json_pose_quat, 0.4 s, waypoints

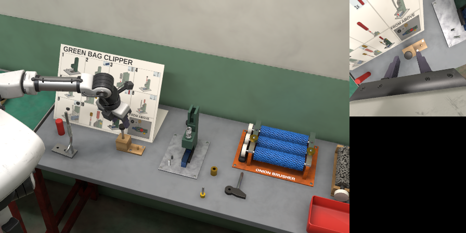R 719 39 138, 30 1 -95, 3 -100 -1, 44. Base. Camera -159 -794 1291, 60 41 -69, 57 -82 1
{"arm": {"position": [0.719, 0.039, 0.138], "rotation": [0.005, -0.989, -0.012, -0.151], "gripper": 0.044}, "base": [0.000, 0.000, 0.000]}

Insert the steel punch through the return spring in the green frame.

{"arm": {"position": [0.722, 0.037, 0.107], "rotation": [0.005, -0.988, -0.012, -0.151]}}
